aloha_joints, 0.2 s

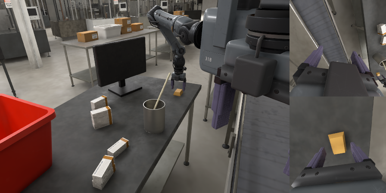R joints -8 106 -118 121 34 -10 43, -121 -517 51, -2 0 -100, -52 85 1, 80. L joints 142 -4 130 76 74 57 -150, 531 408 490, 0 0 -100, 0 -100 0, 94. Torso joints 560. Camera 753 513 658, -44 -78 -45, -86 50 -3
[2.470, -0.077, 2.267, 1.319, 1.290, 1.003, -2.626, 1.00, -0.141, 1.850, -2.052, 2.107, 0.593, -0.168, 0.755, 0.85, 0.560]

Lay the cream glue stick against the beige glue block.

[2.470, -0.076, 2.268, 1.317, 1.290, 1.004, -2.625, 1.00, -0.155, 2.010, -1.922, 2.226, 0.395, -0.151, 0.827, 0.85, 0.560]
